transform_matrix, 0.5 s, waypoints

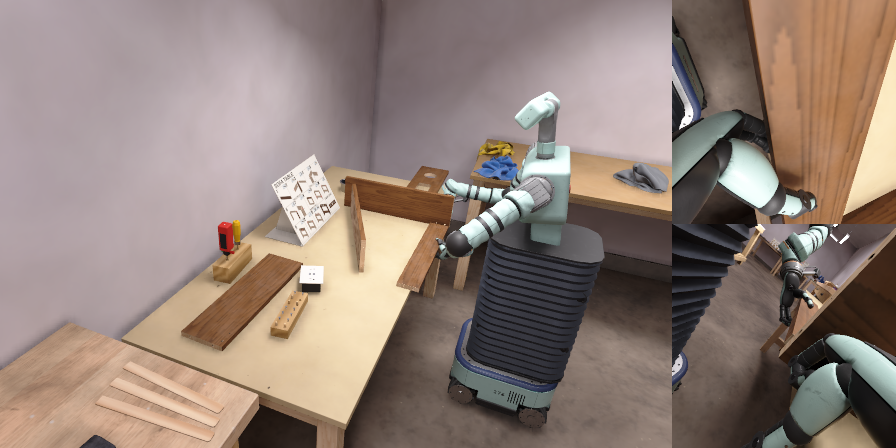R 403 -212 707, -13 28 -95, 5 96 27, 36, tips 13 -14 102, 17 35 53, 5 34 54. L 401 44 728, 64 -76 -1, 0 -1 100, 47, tips 12 -10 105, 18 -69 105, 4 -69 106. Base. Camera 132 1887 1787, 33 -81 -47, -92 -40 4
right matrix: -0.990 0.053 -0.131 0.403 0.015 0.961 0.277 -0.212 0.140 0.272 -0.952 0.707; gripper: 0.036; thumb: 0.013 -0.014 0.102; index: 0.017 0.035 0.053; middle: 0.005 0.034 0.054
left matrix: 0.764 0.000 0.645 0.401 0.645 -0.008 -0.764 0.044 0.005 1.000 -0.006 0.728; gripper: 0.047; thumb: 0.012 -0.010 0.105; index: 0.018 -0.069 0.105; middle: 0.004 -0.069 0.106
base: 0.000 0.000 0.000

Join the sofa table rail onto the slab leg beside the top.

right matrix: -0.990 0.053 -0.130 0.403 0.015 0.961 0.277 -0.211 0.140 0.272 -0.952 0.707; gripper: 0.035; thumb: 0.013 -0.013 0.102; index: 0.017 0.035 0.054
left matrix: 0.764 0.000 0.645 0.401 0.645 -0.009 -0.764 0.044 0.005 1.000 -0.007 0.728; gripper: 0.040; thumb: 0.012 -0.014 0.105; index: 0.018 -0.064 0.105; middle: 0.004 -0.064 0.106
